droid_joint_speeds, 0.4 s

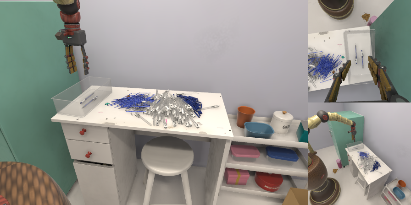R joints -61 42 19 57 4 59 20, 390 678 910, -3 6 -100, -63 77 7, 60. Torso joints 186. Camera 203 -236 1184, 49 73 -47, 83 -56 -2

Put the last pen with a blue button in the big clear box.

done
